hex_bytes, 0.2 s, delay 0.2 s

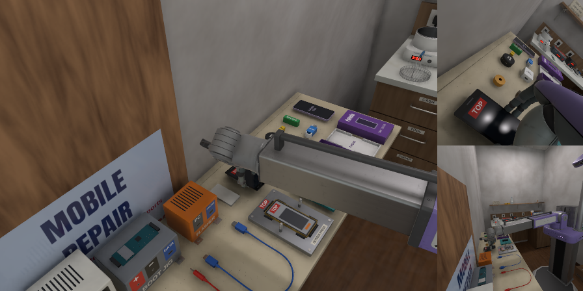R 59 684 665, 1 100 1, 67 -1 74, 50, tips 15 13 123, 24 77 123, 6 77 123, -8 29 71, -16 30 61. Base. Camera 1618, -3 65 76, 100 5 0

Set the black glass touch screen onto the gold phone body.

7C37F57D18008008009FD8008008008008008008008008008018057F4800800800800800800
